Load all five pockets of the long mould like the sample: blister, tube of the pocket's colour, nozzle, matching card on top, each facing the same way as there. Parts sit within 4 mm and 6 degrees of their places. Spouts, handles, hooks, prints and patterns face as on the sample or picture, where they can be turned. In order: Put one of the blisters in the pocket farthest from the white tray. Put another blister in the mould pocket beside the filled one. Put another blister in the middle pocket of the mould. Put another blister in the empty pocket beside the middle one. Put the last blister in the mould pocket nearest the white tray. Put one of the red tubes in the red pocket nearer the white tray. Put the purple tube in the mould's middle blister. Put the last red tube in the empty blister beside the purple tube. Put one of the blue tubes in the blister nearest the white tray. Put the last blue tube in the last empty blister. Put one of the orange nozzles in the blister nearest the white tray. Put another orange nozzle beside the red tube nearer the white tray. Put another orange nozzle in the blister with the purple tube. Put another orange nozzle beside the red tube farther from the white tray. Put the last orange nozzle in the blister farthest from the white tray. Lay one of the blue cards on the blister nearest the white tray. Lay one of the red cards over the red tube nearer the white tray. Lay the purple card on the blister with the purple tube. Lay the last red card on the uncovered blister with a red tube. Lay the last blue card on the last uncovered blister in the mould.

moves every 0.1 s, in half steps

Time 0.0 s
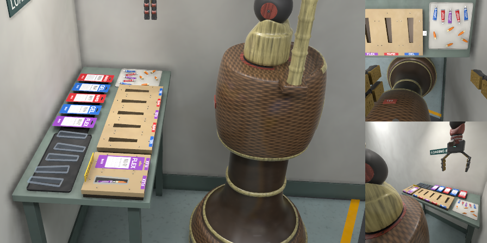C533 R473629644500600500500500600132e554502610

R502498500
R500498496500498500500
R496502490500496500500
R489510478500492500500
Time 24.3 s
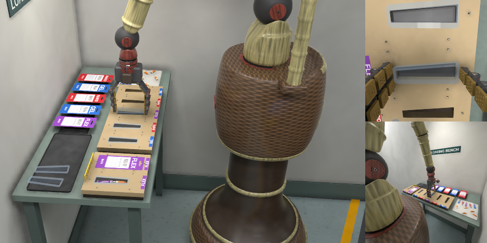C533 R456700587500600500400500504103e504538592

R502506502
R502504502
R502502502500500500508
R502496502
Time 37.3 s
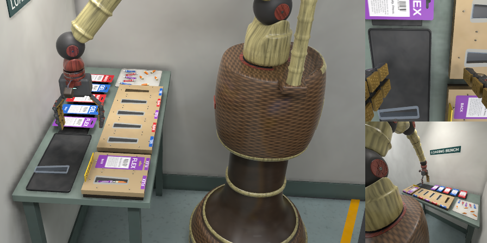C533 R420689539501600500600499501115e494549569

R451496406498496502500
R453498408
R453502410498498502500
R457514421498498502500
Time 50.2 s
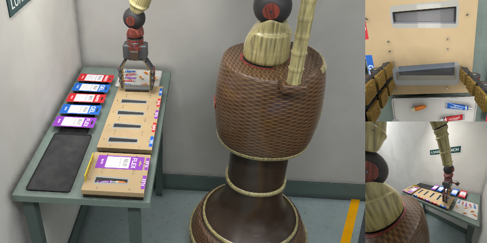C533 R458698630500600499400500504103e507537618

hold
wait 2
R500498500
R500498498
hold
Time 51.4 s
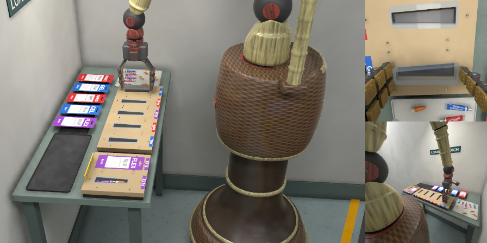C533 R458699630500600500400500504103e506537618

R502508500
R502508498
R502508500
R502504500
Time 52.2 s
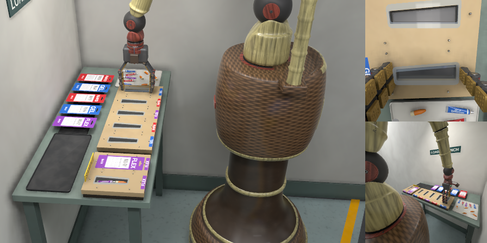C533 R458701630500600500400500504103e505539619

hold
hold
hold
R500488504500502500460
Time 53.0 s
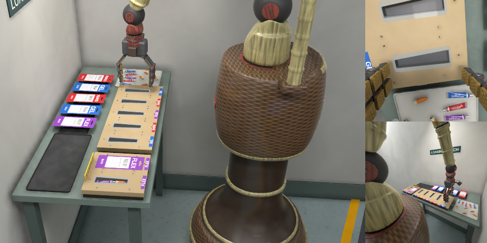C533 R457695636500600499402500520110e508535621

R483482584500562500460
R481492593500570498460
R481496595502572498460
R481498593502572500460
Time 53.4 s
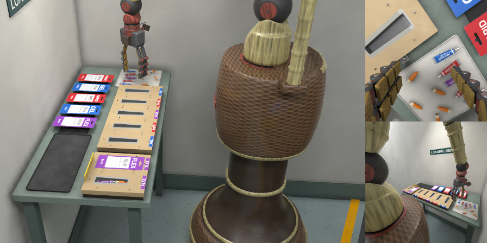C533 R452693655500600499424501565077e508538632

R483498590502570500460
R485500580502564500460
R486504570502554500464
R490516552502542500500
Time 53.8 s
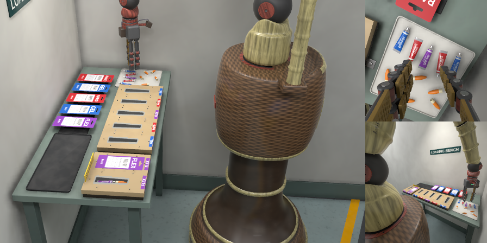C533 R449694673500600499462501593041e506543641

R493522536502530500500
R497520520502518500500
R500512508
R502504500
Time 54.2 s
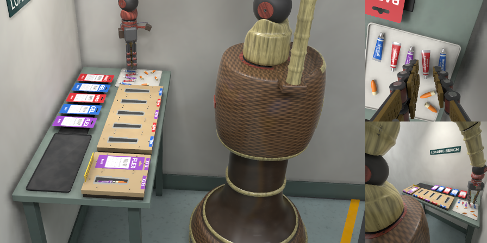C533 R447699679500600499477501597023e504548645

hold
hold
hold
R504502498
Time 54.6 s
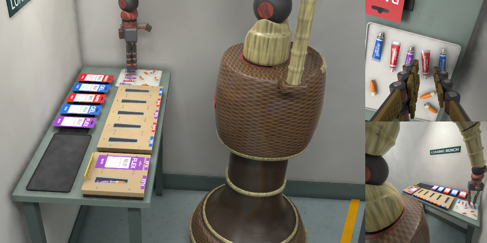C533 R447699679500600499476501597023e504548645

R506508498
R506520498
R502526498
R502526498
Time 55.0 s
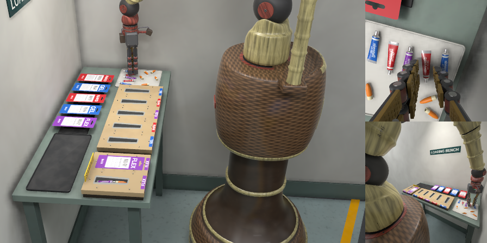C533 R448704679500600499476501597023e503551646

R500520498
R502512498
R502504498
hold
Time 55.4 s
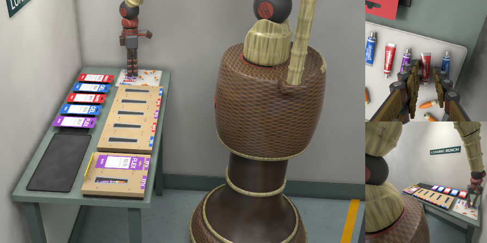C533 R448707679500600499476500597023e502553647

hold
R502500498500500500490
hold
hold
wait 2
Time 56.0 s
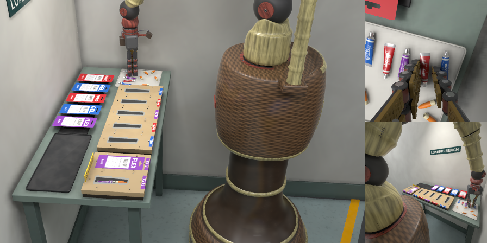C533 R448707679500600500476500597016e502553647

R504500496500500500496
hold
hold
R504492496
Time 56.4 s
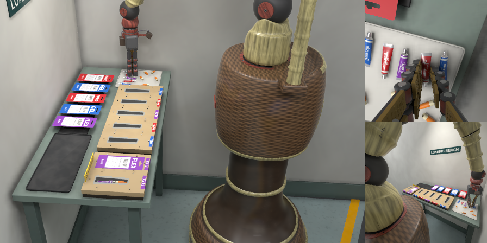C533 R448707679500600500476500597014e502553647

R504480490
R503458474500502500500
R505442454500506500500
R508440426500508500500
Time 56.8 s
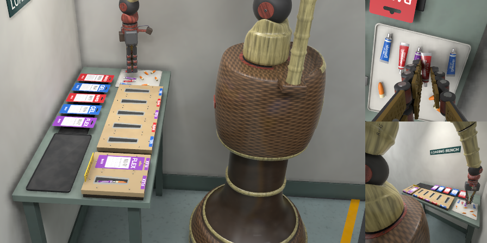C533 R448698672500600500479500598014e504547642

R511450404500508500500
R509470392500510500500
R510486388500512498500
R510496388498512498500
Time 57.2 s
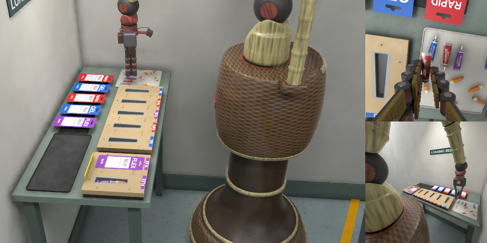C533 R450693649500600501487499599014e506538629

R512498388498510500500
R512496386498510500500
R512496388498510500500
R511498396498510500500
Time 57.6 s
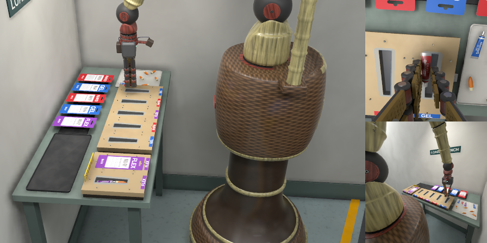C533 R452693625500600500494500600014e507535616

R509502406498510500500
R506510424498508500500
R506518444
R505518466498502500500
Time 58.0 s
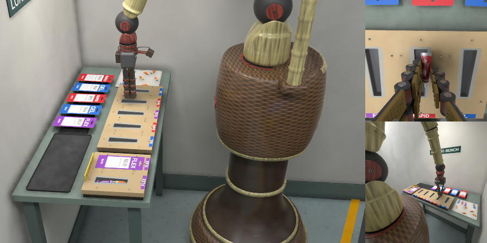C533 R454696610500600500499500600014e506535606

R503512482498502500500
hold
hold
hold
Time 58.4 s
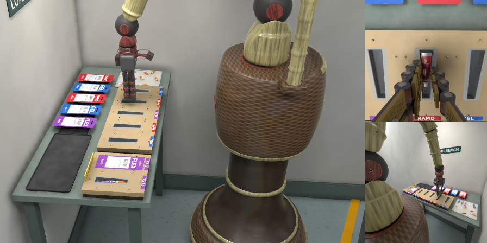C533 R454697608500600500500500600014e505536605

hold
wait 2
R504498502
hold
hold
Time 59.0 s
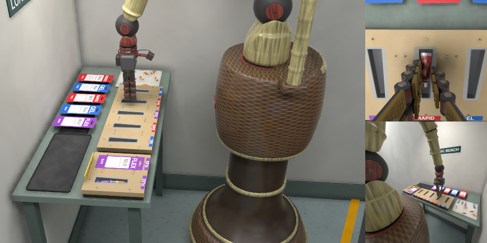C533 R454697608500600500500500600014e505536605

hold
R502498500
R502502502
R502506502500498500500
R502508502
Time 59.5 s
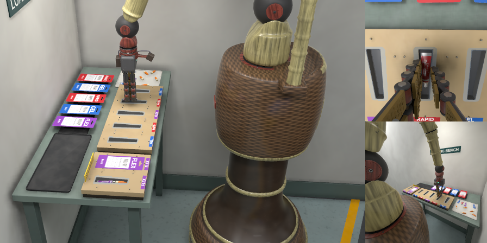C533 R454699608500600500499500600014e504537606

R502506500
R502502500500500502505
hold
R502496502500500500500
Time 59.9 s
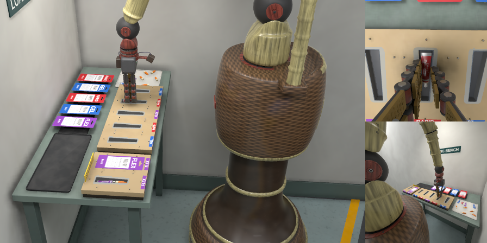C533 R454699608500600500499500600015e504538605

hold
hold
hold
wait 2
R502488502500502500504
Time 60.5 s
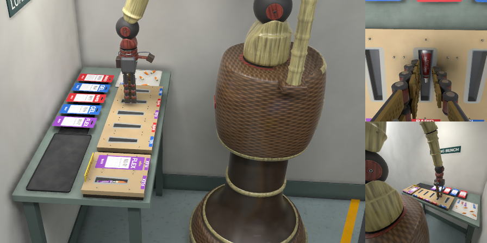C533 R454699608500600500499500600019e503538606

R502480504500508500500
R500468514500520500500
R499464524500532500500
R497472536500548500500
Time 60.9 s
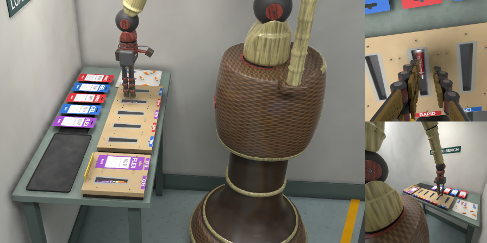C533 R454693612500600500517500599023e506534607

R499488546500562500500
R496496550500568500500
R496498550500570500500
R496496550502572500500
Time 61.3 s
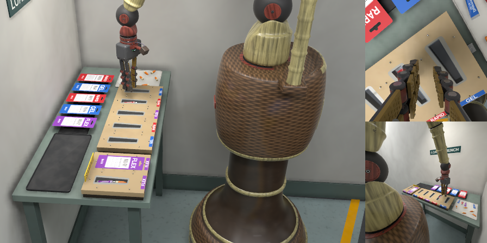C533 R452693622500600499563501577023e507534613

R496496550502572500500
R496496550500570500500
R496498550500570500500
R496498550502572500500
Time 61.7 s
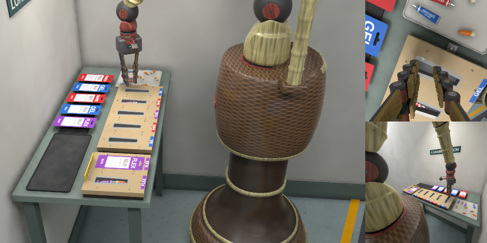C533 R451693633500600499594500534023e506535619

R496498548502572500500
R496496548500570500500
R496496550500570500500
R496496550502572500500
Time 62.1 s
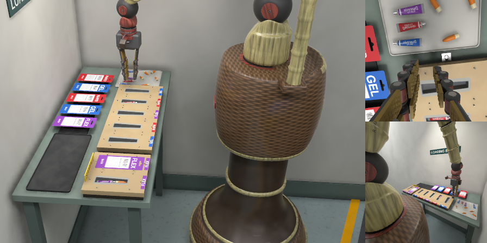C533 R450693644500600499598500481023e506537625

R496498548502572500500
R496498548502570500500
R496496548502570500500
R496496548500572500500
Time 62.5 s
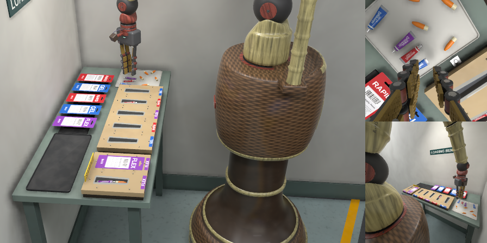C533 R449693655500600500575500434023e506539630

R496498548500572500500
R494496548502570500500
R497496546502568500500
R499500540502562500500
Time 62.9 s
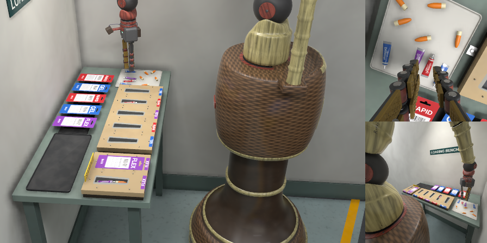C533 R448693665500600499532500405023e506541636

R499504534502552500500
R499516526500540500500
R497522518500528500500
R500520510502516500500
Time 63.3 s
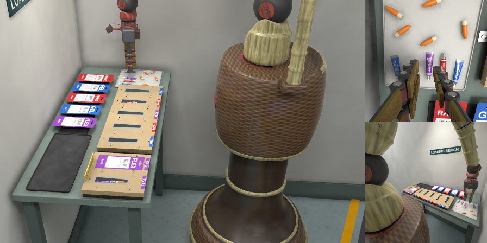C533 R447697671500600499506499400023e504545640

R502510504502508500500
R504502498
R502498498
hold
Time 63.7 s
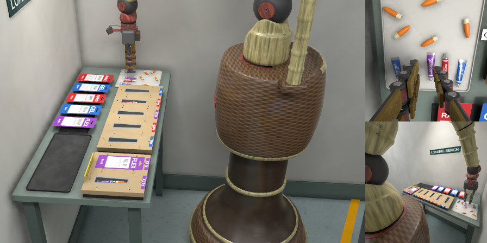C533 R447698671500600500503500400023e504546641

hold
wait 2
R502496496
R502496494
hold
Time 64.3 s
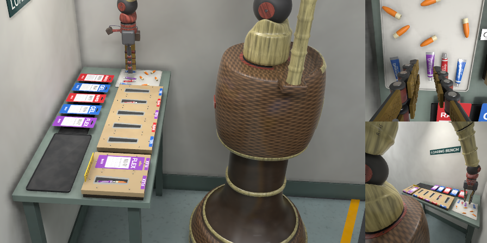C533 R447698671500600500503500400023e504546641

R502496498
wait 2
R502502496
R502508492
R502520492500498500500
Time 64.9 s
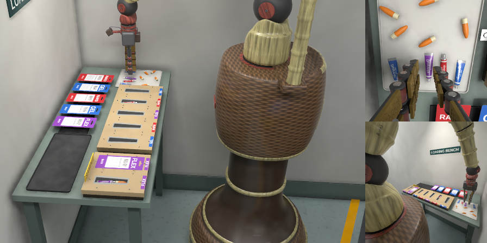C533 R447700670500600500504500400023e503547641

R502526494
R504528496
R502520498
R502512500
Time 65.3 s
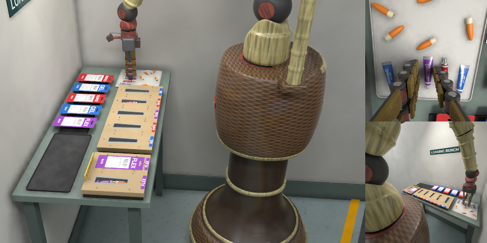C533 R447706670501600499504499400023e501551642

R502504500
hold
R502498498
R502498498500500500489
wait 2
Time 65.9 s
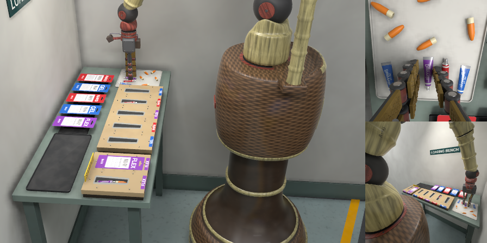C533 R447707670500600500504500400023e501552642

hold
hold
hold
hold
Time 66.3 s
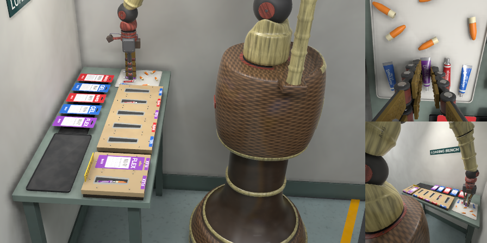C533 R447707670500600500504500400014e501552642

hold
R502498498500500500497
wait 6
R502490496
R502480494500496502500
R500460486502486502500
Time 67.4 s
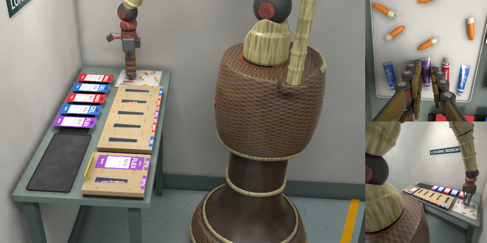C533 R447705669500600499506499400014e501550641

R503444474502474500500
R503442458500456500500
R504450444498442500500
R506470436498436500500
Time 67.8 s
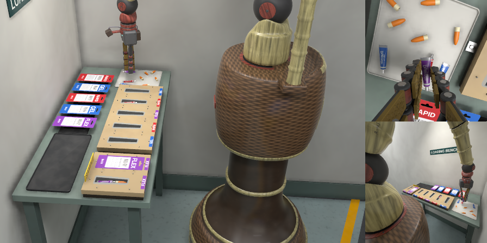C533 R448694661499600500535500406014e505541635

R504486434500432500500
R504494434500430498500
R504494434500430500500
R504496434498430500500
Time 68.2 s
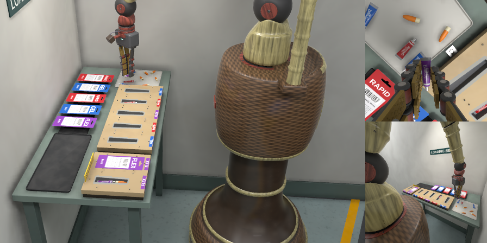C533 R448693647500600501577501436014e505538627

R506498432498428500500
R504496434498428500500
R506498434500430500500
R504496434500430500500
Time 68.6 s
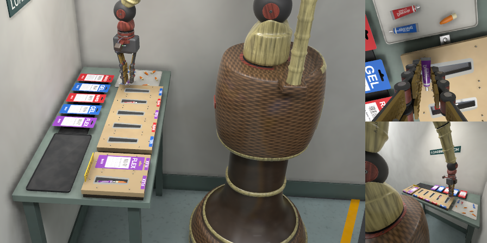C533 R449693633500600501599500484014e505536619

R506496434498430500500
R506496434498430500500
R506498434498430500500
R504498436498430500500
